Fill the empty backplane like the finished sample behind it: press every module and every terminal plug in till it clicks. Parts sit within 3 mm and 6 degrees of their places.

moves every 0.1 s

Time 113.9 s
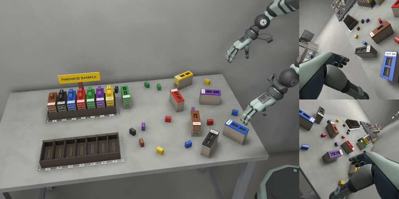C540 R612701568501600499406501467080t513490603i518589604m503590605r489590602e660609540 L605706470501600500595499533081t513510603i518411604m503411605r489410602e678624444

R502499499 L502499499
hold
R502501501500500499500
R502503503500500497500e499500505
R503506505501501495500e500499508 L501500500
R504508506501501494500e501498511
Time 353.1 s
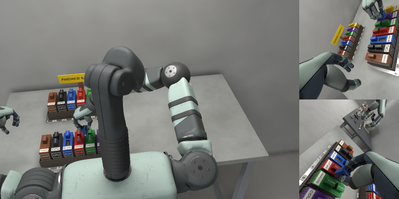C540 R433713461500600500400500501011t513526604i520550605m506550605r491536547e519638442 L372699448500600500464500407030t513482605i520440605m506440605r491466556e356656361

R449515493500484500500
R465522496500489501500
R482524498501495501500
R495516499
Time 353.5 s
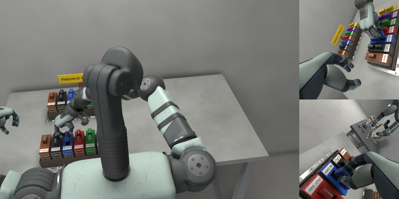C540 R416722460501600500401501484011t513526604i520550605m506550605r491536547e503648441 L371699448500600500464500407030t513482605i520440605m506440605r491466556e356655361

hold
R502499500500500501500
hold
hold
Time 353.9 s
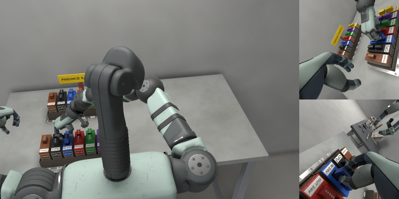C540 R416723460500600500401500484011t513526604i520550605m506550605r491536547e502649441 L372699448500600500464500407030t513482605i520440605m506440605r491466556e356655361

hold
hold
R503499499
R504499499
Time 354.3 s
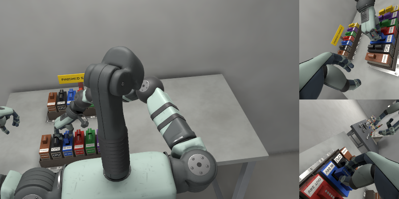C540 R416723460500600500401500484011t513526604i520550605m506550605r491536547e502649441 L372699448500600500464500407030t513482605i520440605m506440605r491466556e356655361

hold
hold
hold
R500502498502501501500
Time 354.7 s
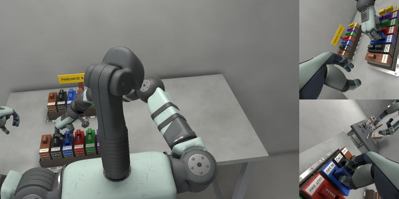C540 R417723460500600500401500484011t513526604i520550605m506550605r491536547e503649441 L372699449500600500464500407030t513482605i520440605m506440605r491466556e356655361

R499504498503501502500t502511497i499495499m499494497
R500506499
R501507499
R501507499
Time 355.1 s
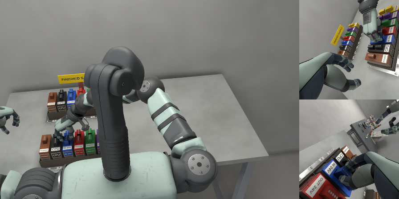C540 R416726460498600503401498485011t514526604i520550606m505550605r491536547e503650442 L372699448500600500464500407030t513482605i520440605m506440605r491466556e356655361

R501506499
hold
R501503499
hold
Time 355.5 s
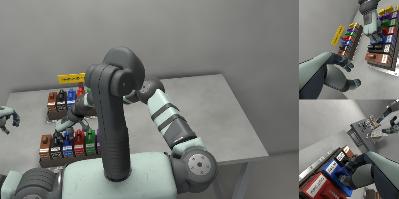C540 R416727460498600503401498485011t514526604i520550606m505549605r491536547e502651442 L372699448500600500464500407030t513482605i520440605m506440605r491466556e356655361

hold
R502504499500499501500t501523491i499489496m500490495r500500501
R502505499500498501500t504537479i497481491m499483490
R502508499t506544470i496477488m499479487
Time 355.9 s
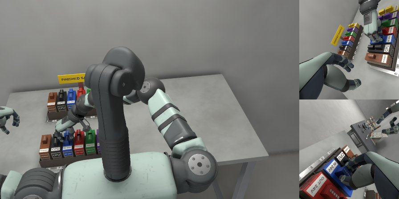C540 R416727460497600503401497484009t514527604i519550605m506549604r491536548e503651442 L372699448500600500464500407030t513482605i520440605m506440605r491466556e356655361

R501511499i496476487m498478486
R501515499r500500499
R501517498
R501517498t507543470i496475487
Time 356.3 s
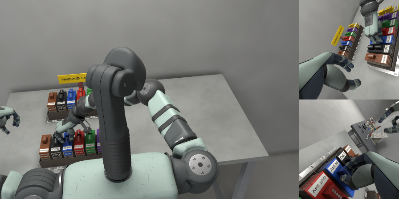C540 R416729460496600503401496483009t513527604i519549605m505549604r491536547e502653442 L372699448500600500464500407030t513482605i520440605m506440605r491466556e356655361

hold
hold
R501507499t505536480i497481491m499483491
R501501499t501514496i499493498m500494498
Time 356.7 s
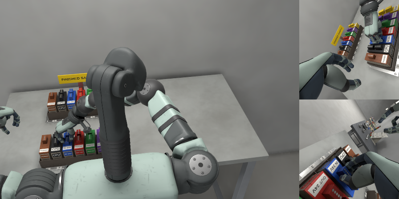C540 R416729460497600503401497483009t513527604i518549605m505549604r491536547e502653442 L372699448500600500464500407030t513482605i520440605m506440605r491466556e356655361

R501501499t500499500i501500500m499500500
R501501499i501501500m500501500
R502500499i500501500
Rt500501500i500501500m500501500
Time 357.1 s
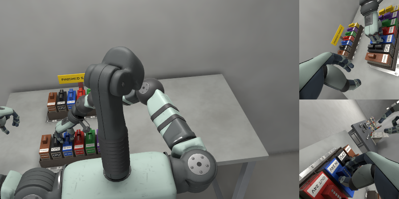C540 R416729460497600503401498483014t513524604i519551605m505550604r491536547e502652442 L372699448500600500464500407030t513482605i520440605m506440605r491466556e356655361

R502499499t500499500i500503500m500503500
R502497499t500495500i500508500m500508500r500499502
R506486499t499491500i500511500m500512501r500498505
R513474500500502500500t499490500i500511500m500513501r500498505
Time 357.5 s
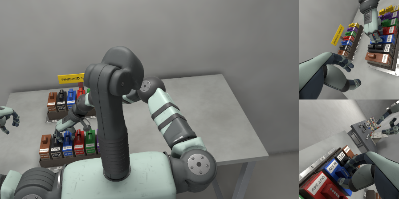C540 R417725460497600503401498484029t513518604i520560605m505560605r491534550e503650442 L371699449500600500464500407030t513482605i520440605m506440605r491466556e356655361

R531472503500506500500t500490500i500511500m500512501r500499505
R549478505499510500500t500491500i500509500m500509500r500500504e547478507
R561484507499513500500t500494500e557482507
R565488508499514500500t500497500r500500502
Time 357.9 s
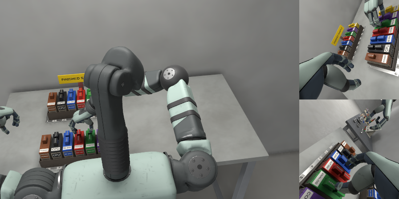C540 R437717462497600502400497499049t513508604i520570605m505570605r491534555e522641444 L372699449500600500464500407030t513482605i520440605m506440605r491466556e356655361

R566490508500514500500
R565491507500513499500
R565490507499513499500
R565490507499514499500
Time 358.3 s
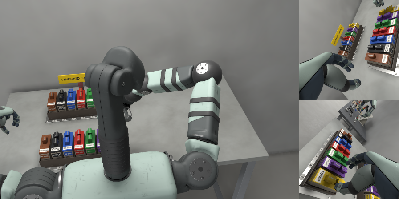C540 R464713466498600502402498519050t513508604i520570605m505571605r491534555e546634441 L372699448500600500464500407030t513482605i520440605m506440605r491466556e356656361

R566490508499514499500e555497480
R566490507499513499500e554501477
R567491507500513500500
R566490507500513500500
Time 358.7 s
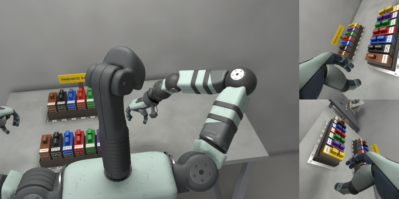C540 R492709469499600502407498537050t513508604i520570605m505571605r491534555e570634431 L372699449500600500464500407030t513482605i520440605m506440605r491466556e356656361

R565490507499514499500
R565490507499514499500
R565490508500514499500
R566490508499514499500e534520468
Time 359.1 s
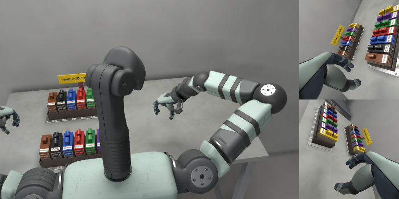C540 R518705473499600502417499555050t513508604i520570605m505571605r491534555e588638416 L372699448500600500464500407030t513482605i520440605m506440605r491466556e356656361

R566490507499514499500
R566490507499514500500
R565490507500513500500e520526477
R563490507500513499500e516531485
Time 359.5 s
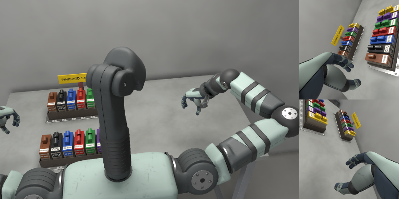C540 R545701476499600501429499570050t513508604i520570605m505571605r491534555e599649404 L372699448500600500464500407030t513482605i520440605m506440605r491466556e356656361

R553492506499511499500e510525492
R541494504499509499500e505514495
R522496502
R507497500
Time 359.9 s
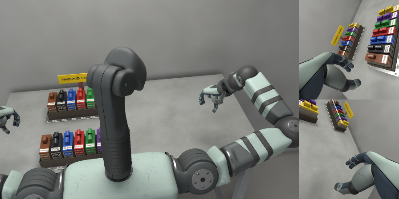C540 R560699478500600500436500577050t513508604i520570605m505571605r491534555e602657401 L372699449500600500464500407030t513482605i520440605m506440605r491466556e356656361

hold
hold
hold
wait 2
R499499499
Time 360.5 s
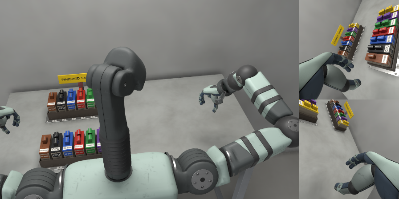C540 R559699478500600500436500577050t513508604i520570605m505571605r491534555e602657401 L372699449500600500464500407030t513482605i520440605m506440605r491466556e356656361

hold
hold
R500500499
hold
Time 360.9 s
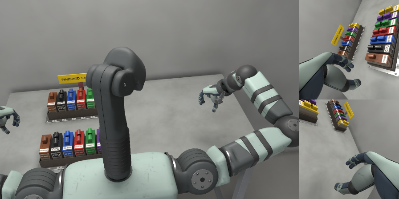C540 R559699478500600500436500577050t513508604i520570605m505571605r491534555e602656401 L372699449500600500464500407030t513482605i520440605m506440605r491466556e356656361

hold
hold
hold
hold
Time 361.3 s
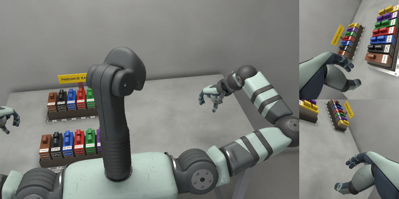C540 R559699478500600500436500577050t513508604i520570605m505571605r491534555e602657401 L372699449500600500464500407030t513482605i520440605m506440605r491466556e356656361

hold
hold
hold
hold
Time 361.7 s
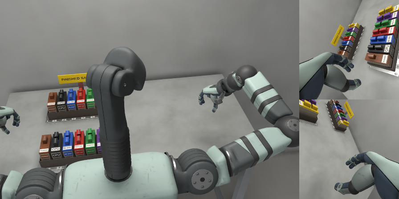C540 R559699478500600500436500577050t513508604i520570605m505571605r491534555e602657401 L372699449500600500464500407030t513482605i520440605m506440605r491466556e356656361

done
